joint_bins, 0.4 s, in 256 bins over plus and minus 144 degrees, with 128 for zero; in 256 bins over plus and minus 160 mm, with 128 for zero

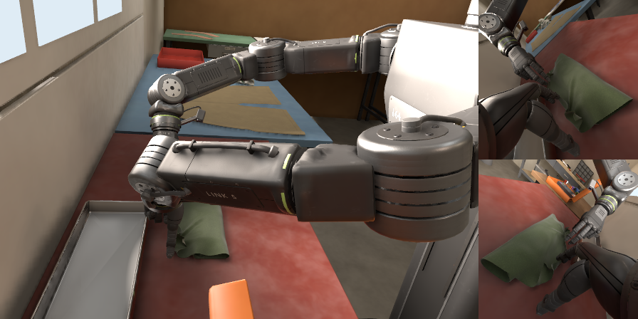R joints 78 27 -93 62 120 -61 -69, 584 -84 28, -1 0 -100, -4 100 0, 79, tips 13 -7 104, 20 82 106, 5 86 105, -8 34 54, -18 33 49. L joints 82 30 -100 68 123 -53 -64, 576 85 28, 0 0 -100, -4 100 0, 81, tips 13 8 104, 20 -86 105, 5 -86 106, -8 -34 53, -18 -33 49. Torso joints 671. Base. Camera 560 612 425, -15 -89 -42, -99 12 10

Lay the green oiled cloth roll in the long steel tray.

129 129 127 130 127 131 134 253 128 128 128 128 128 128 128 128 128 128 127 129 128 128 128 130 129 126 129 129 130 132 255 128 128 128 128 128 128 128 128 128 128 128 130 128 128 128 129 128 128 128
